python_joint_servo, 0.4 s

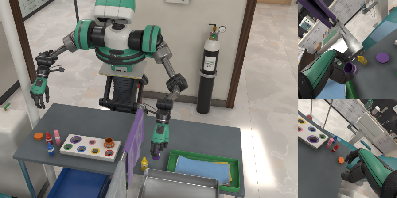R joints 29 55 -11 122 47 -88 32, 492 -287 160, 0 0 -100, 100 0 0, 40, tips 15 19 125, 24 74 125, 6 75 125, -10 40 66, -21 39 59. L joints 53 36 -21 74 39 -73 5, 657 345 107, 1 1 -100, -100 3 -1, 32, tips 15 -22 124, 24 -70 125, 6 -68 125, -10 -42 56, -22 -42 51. Torso joints 258. Base. Camera 1620 497 1115, -79 -16 -59, -20 98 1
right.servo_j([0.507, 0.955, -0.199, 2.127, 0.812, -1.528, 0.555])
right.gripper.move(0.040)
right.move_thumb(0.015, 0.019, 0.125)
right.move_index(0.024, 0.074, 0.125)
right.move_middle(0.006, 0.075, 0.125)
right.move_ring(-0.010, 0.040, 0.066)
right.move_little(-0.021, 0.039, 0.059)
left.servo_j([0.917, 0.622, -0.375, 1.289, 0.677, -1.277, 0.093])
left.gripper.move(0.032)
left.move_thumb(0.015, -0.022, 0.124)
left.move_index(0.024, -0.070, 0.125)
left.move_middle(0.006, -0.068, 0.125)
left.move_ring(-0.010, -0.042, 0.056)
left.move_little(-0.022, -0.042, 0.051)
torso.move(0.258)
base.move(0.000, 0.000, 0.000)

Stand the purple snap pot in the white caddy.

right.servo_j([0.507, 0.956, -0.198, 2.128, 0.812, -1.528, 0.555])
right.move_index(0.024, 0.075, 0.125)
right.move_ring(-0.010, 0.041, 0.066)
right.move_little(-0.021, 0.039, 0.060)
left.servo_j([0.884, 0.630, -0.373, 1.474, 0.698, -1.381, 0.148])
left.gripper.move(0.018)
left.move_thumb(0.016, -0.036, 0.121)
left.move_index(0.023, -0.062, 0.124)
left.move_middle(0.006, -0.063, 0.123)
left.move_ring(-0.011, -0.043, 0.056)
left.move_little(-0.021, -0.042, 0.051)
